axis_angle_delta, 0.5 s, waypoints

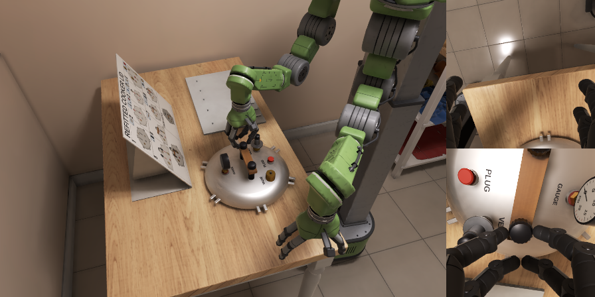R 446 98 892, 0 0 -100, 95 31 0, 27, tips 18 -21 147, 18 22 147, -18 8 142, -18 -8 142. L 356 552 938, 0 -1 -100, 100 -8 0, 126, tips 18 74 147, 18 -74 147, -18 -74 147, -18 74 147. Base. Camera 613 937 1730, -8 -69 -72, -99 15 -3

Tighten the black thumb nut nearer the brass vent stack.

right position: 1.2 1.5 0.4; rotation: 0.00 0.00 1.00 64.3; gripper: 3.3; thumb: 0.0 -0.3 0.0; index: 0.0 0.3 -0.1; middle: 0.0 1.4 0.4; ring: 0.0 -1.4 0.4
left position: 0.0 0.0 0.0
base: 0.0 0.0 0.0
